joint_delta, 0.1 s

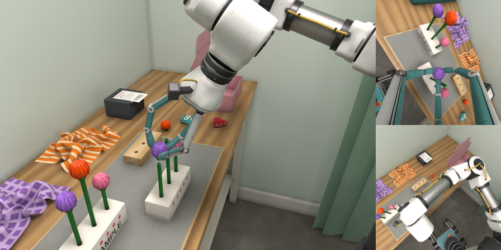R joints 112 10 -83 108 -104 91 -36, 487 147 1017, 50 13 -85, 62 -74 26, 26, tips 0 -19 199, 17 10 199, -17 9 199. Torso joints 270. Camera 205 543 1362, 41 -75 -51, -88 -48 -1

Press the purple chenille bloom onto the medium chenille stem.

R496497496497493496500485t500509498i487492495m513492495
